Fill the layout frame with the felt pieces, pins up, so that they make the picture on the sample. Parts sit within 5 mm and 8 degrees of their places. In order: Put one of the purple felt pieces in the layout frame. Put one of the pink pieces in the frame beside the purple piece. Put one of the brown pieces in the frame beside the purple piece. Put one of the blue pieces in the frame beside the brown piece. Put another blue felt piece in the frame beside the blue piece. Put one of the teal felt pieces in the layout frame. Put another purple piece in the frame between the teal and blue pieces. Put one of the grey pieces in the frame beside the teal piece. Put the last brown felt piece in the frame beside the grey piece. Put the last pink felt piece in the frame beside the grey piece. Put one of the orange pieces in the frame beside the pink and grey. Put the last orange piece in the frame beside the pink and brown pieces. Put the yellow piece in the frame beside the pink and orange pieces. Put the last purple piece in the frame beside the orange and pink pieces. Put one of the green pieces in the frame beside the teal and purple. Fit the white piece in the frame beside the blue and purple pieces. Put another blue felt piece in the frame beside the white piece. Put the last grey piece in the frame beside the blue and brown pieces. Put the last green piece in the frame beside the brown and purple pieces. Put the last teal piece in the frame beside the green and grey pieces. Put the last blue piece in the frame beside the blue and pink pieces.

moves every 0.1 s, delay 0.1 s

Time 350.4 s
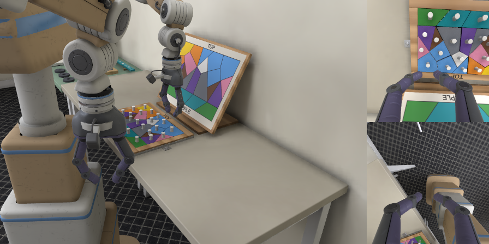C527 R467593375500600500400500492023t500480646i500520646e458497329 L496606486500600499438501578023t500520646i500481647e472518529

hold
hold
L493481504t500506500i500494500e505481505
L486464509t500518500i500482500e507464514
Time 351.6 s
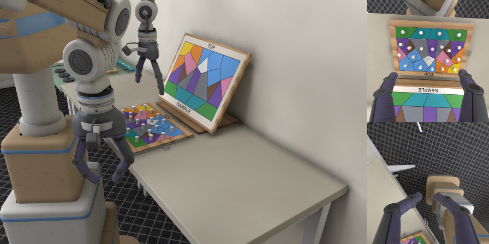C527 R467593375500600500400500492023t500480646i500520646e458497329 L475590502499600499438501578126t500574646i500426647e471500549

L492495508e499490504
L493495507t500499500
L495496505
L496498503
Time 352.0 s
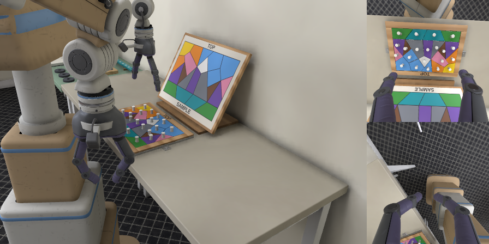C527 R467593375500600500400500491023t500480646i500520646e458496330 L473589505499600499438500578126t500574646i500426647e470496552

hold
L499498501
L499498501
hold
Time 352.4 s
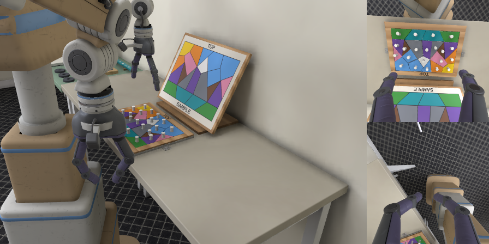C527 R467593375500600500400500492023t500480646i500520646e458497329 L472588505499600499438500578126t500575646i500426647e470495552

hold
hold
hold
hold
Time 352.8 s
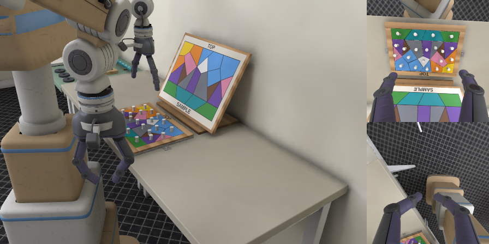C527 R467593375500600500400500492023t500480646i500520646e458497329 L472588505499600499438500578126t500575646i500426647e470495552

done
